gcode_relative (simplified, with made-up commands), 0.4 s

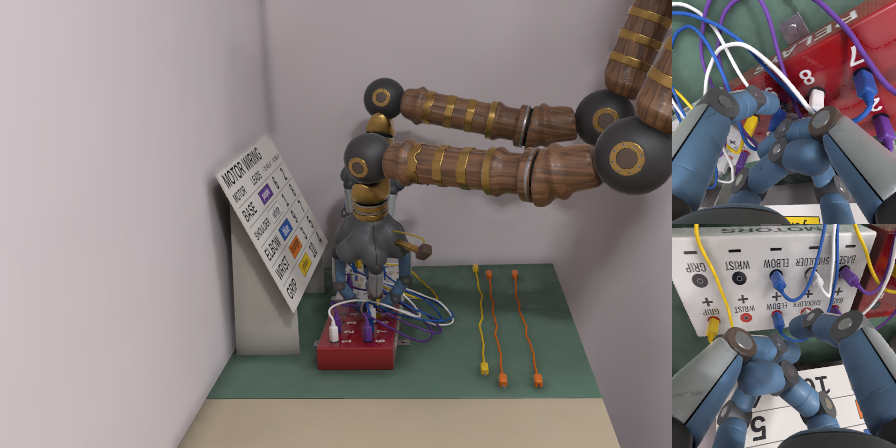R 708 -225 119, 18 18 -97, 68 69 26, 0, tips 0 8 165, 20 0 179, 0 -25 113, -20 0 178. L 675 -18 64, 5 -25 -97, -20 95 -26, 0, tips 0 -19 145, 20 0 179, 0 24 110, -18 0 178. Base. Camera 522 1474 600, 14 -96 -25, -99 -12 -6

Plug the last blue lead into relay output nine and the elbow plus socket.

T1 G91 G1 X0.3 Y0.2 Z-0.2
T2 G91 G1 X-0.5 Y-0.3 Z17.4 A0.0 B0.0 C0.0 S0.5
